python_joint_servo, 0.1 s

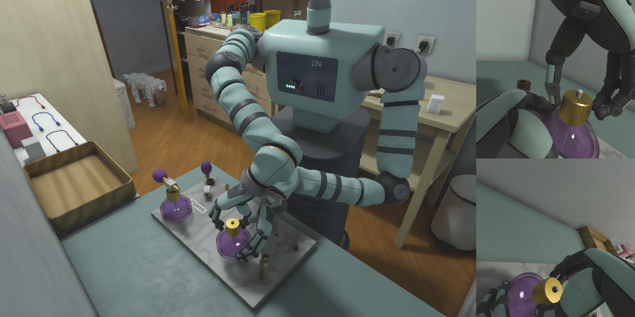R joints 108 2 -102 51 120 -112 163, 552 54 99, -2 -1 -100, 55 -84 0, 37, tips 12 15 104, 18 64 105, 3 64 105. L joints 29 19 -41 106 -2 -81 152, 552 63 47, 65 -54 -53, -64 -77 0, 76, tips 13 12 103, 18 -76 106, 4 -78 106. Torso joints 226. Base. Camera 897 349 591, -65 -51 -57, -59 81 -4
right.servo_j([1.885, 0.032, -1.780, 0.886, 2.097, -1.953, 2.850])
right.gripper.move(0.037)
right.move_thumb(0.012, 0.015, 0.104)
right.move_index(0.018, 0.064, 0.105)
right.move_middle(0.003, 0.064, 0.105)
left.servo_j([0.509, 0.339, -0.713, 1.853, -0.035, -1.420, 2.646])
left.gripper.move(0.076)
left.move_thumb(0.013, 0.012, 0.103)
left.move_index(0.018, -0.076, 0.106)
left.move_middle(0.004, -0.078, 0.106)
torso.move(0.226)
base.move(0.000, 0.000, 0.000)

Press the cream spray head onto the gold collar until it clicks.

right.servo_j([1.895, 0.036, -1.776, 0.890, 2.108, -1.962, 2.852])
right.move_middle(0.004, 0.064, 0.105)
left.servo_j([0.509, 0.338, -0.712, 1.852, -0.033, -1.418, 2.647])
left.gripper.move(0.062)
left.move_thumb(0.014, -0.014, 0.106)
left.move_index(0.017, -0.057, 0.106)
left.move_middle(0.004, -0.069, 0.106)
